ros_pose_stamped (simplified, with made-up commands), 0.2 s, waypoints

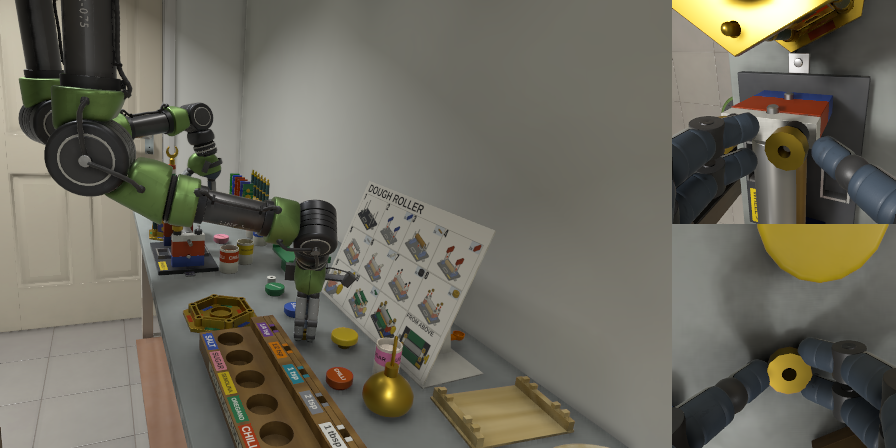R 410 -294 17, -1 0 -100, -62 -79 0, 15, tips 0 -15 145, 12 17 147, -12 16 146. L 432 282 129, -32 12 -94, 87 -35 -34, 31, tips 0 25 146, 12 -23 146, -12 -23 147. Base. Camera -111 -925 456, 65 71 -26, 75 -65 10
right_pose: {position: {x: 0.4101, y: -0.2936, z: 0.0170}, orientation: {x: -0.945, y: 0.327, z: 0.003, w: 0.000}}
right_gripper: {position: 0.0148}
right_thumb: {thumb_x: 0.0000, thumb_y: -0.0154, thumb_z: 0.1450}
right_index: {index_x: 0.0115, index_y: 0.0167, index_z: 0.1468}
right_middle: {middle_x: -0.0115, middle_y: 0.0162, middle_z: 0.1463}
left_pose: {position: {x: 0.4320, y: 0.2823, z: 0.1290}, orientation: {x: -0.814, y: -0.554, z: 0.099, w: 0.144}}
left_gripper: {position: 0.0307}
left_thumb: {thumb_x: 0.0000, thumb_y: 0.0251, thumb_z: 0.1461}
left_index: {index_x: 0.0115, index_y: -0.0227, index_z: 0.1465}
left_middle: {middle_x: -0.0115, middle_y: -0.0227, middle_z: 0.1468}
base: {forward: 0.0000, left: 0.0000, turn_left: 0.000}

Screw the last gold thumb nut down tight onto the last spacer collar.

right_pose: {position: {x: 0.4082, y: -0.2953, z: 0.0172}, orientation: {x: -0.945, y: 0.327, z: 0.003, w: 0.001}}
right_gripper: {position: 0.0002}
right_thumb: {thumb_x: 0.0000, thumb_y: -0.0049, thumb_z: 0.1411}
right_index: {index_x: 0.0115, index_y: 0.0065, index_z: 0.1430}
right_middle: {middle_x: -0.0115, middle_y: 0.0085, middle_z: 0.1435}
left_pose: {position: {x: 0.4316, y: 0.2768, z: 0.1303}, orientation: {x: -0.815, y: -0.553, z: 0.097, w: 0.143}}
left_gripper: {position: 0.0318}
left_thumb: {thumb_x: 0.0000, thumb_y: 0.0255, thumb_z: 0.1460}
left_index: {index_x: 0.0115, index_y: -0.0233, index_z: 0.1461}
left_middle: {middle_x: -0.0115, middle_y: -0.0225, middle_z: 0.1469}
base: {forward: -0.0001, left: -0.0002, turn_left: 0.000}
